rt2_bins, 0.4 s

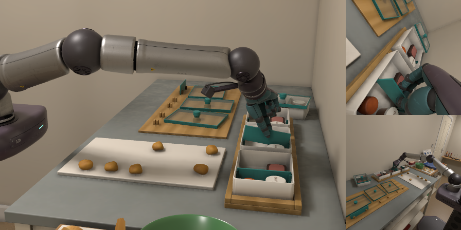R 782 107 929, 38 3 -92, -5 100 2, 0, tips 15 40 124, 24 54 125, 7 54 125, -10 41 56, -22 41 51. Base. Camera 800 -1045 1322, -21 93 -30, 97 22 0

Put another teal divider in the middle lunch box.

0 128 128 130 129 122 128 255 128 128 128 128 128 128 128 128 128 128 129 128 128 128 128 128 128 128
